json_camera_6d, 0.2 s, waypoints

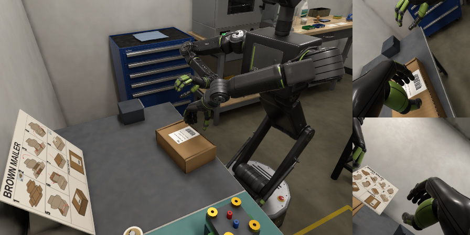R 22 -121 1118, -77 63 -15, -33 -58 -74, 30, tips 15 25 124, 21 69 126, 4 69 125, -13 70 122, -27 72 109. L 95 26 950, 1 84 55, 61 43 -67, 43, tips 15 -18 125, 21 -76 126, 4 -76 126, -12 -77 122, -28 -78 109. Base. Camera 687, -3 -83 -56
{"right": {"position": [0.022, -0.121, 1.118], "rotation": [0.549, 0.520, -0.655, -0.334, -0.582, -0.742], "gripper": 0.030, "thumb": [0.015, 0.025, 0.124], "index": [0.021, 0.069, 0.126], "middle": [0.004, 0.069, 0.125], "ring": [-0.013, 0.070, 0.122], "little": [-0.027, 0.072, 0.109]}, "left": {"position": [0.095, 0.026, 0.950], "rotation": [0.794, -0.341, 0.504, 0.608, 0.429, -0.668], "gripper": 0.043, "thumb": [0.015, -0.018, 0.125], "index": [0.021, -0.076, 0.126], "middle": [0.004, -0.076, 0.126], "ring": [-0.012, -0.077, 0.122], "little": [-0.028, -0.078, 0.109]}, "base": [0.000, 0.000, 0.000]}

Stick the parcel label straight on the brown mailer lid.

{"right": {"position": [0.022, -0.120, 1.117], "rotation": [0.548, 0.521, -0.654, -0.334, -0.581, -0.742], "gripper": 0.030, "thumb": [0.015, 0.024, 0.124], "index": [0.021, 0.069, 0.126], "middle": [0.004, 0.070, 0.125], "ring": [-0.013, 0.070, 0.122], "little": [-0.027, 0.071, 0.109]}, "left": {"position": [0.119, 0.032, 0.902], "rotation": [0.794, -0.344, 0.501, 0.608, 0.428, -0.669], "gripper": 0.050, "thumb": [0.015, -0.013, 0.125], "index": [0.021, -0.080, 0.126], "middle": [0.004, -0.080, 0.126], "ring": [-0.012, -0.081, 0.122], "little": [-0.027, -0.083, 0.109]}, "base": [0.000, 0.000, 0.000]}
